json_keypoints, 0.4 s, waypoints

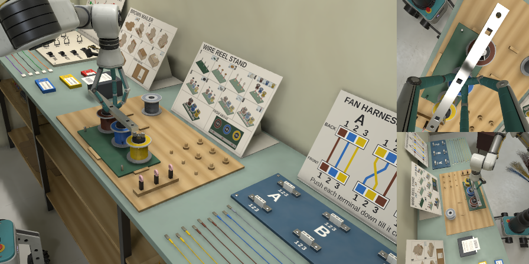R 541 -136 146, 1 0 -100, 98 22 1, 14, tips 0 -23 200, 6 7 197, -4 7 197. Base. Camera 295 -1312 747, 37 78 -50, 91 -40 5
{"arm": {"points": [540.0, -135.6, 265.8, 524.3, -139.5, 145.6, 557.7, -131.9, 145.9], "thumb": [0.0, -23.5, 199.5], "index": [5.5, 6.9, 196.6], "middle": [-4.2, 7.0, 196.7]}, "base": [0.0, 0.0, 0.000]}

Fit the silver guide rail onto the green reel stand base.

{"arm": {"points": [495.1, -180.4, 201.8, 474.1, -185.7, 81.8, 515.8, -176.2, 81.7], "thumb": [0.0, 12.6, 186.2], "index": [-2.4, -20.0, 187.5], "middle": [3.1, -20.6, 187.7]}, "base": [0.0, 0.5, 0.000]}
